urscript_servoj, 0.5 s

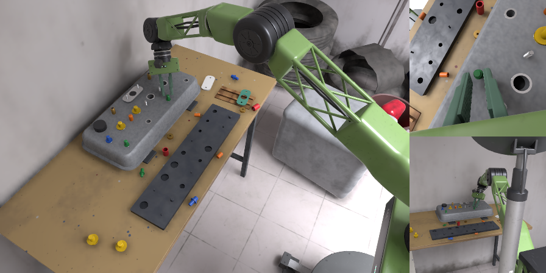R joints 13 64 54 20 92 -148, 1014 -126 101, -37 44 -82, 76 64 0, 20. Torso joints 623. Camera 459 569 933, 31 -55 -77, -87 -49 0
servoj([0.2194, 1.1094, 0.9387, 0.3568, 1.5981, -2.5746])
rq_move(205)
set_torso([0.623])

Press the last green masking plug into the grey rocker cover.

servoj([0.1194, 0.9736, 1.1710, 0.3225, 1.3705, -2.4957])
rq_move(212)
